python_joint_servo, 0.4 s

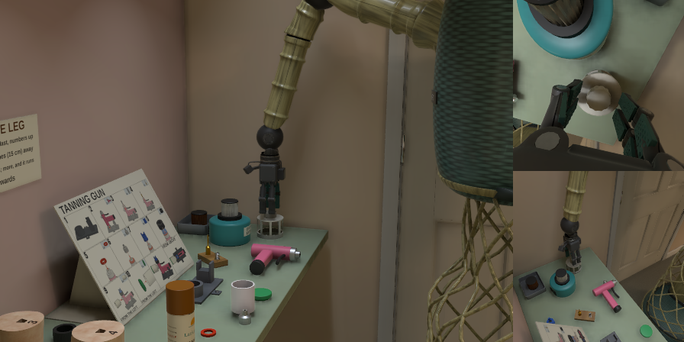R joints 117 37 -8 98 -36 -16 6, 612 -571 101, 0 -1 -100, -14 -99 1, 64. Torso joints 844. Camera 471 1517 658, 9 -97 -21, -100 -9 0
arm.servo_j([2.042, 0.648, -0.132, 1.718, -0.626, -0.272, 0.105])
arm.gripper.move(0.064)
torso.move(0.844)

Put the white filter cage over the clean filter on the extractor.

arm.servo_j([2.007, 0.650, -0.117, 1.699, -0.623, -0.262, 0.102])
arm.gripper.move(0.029)
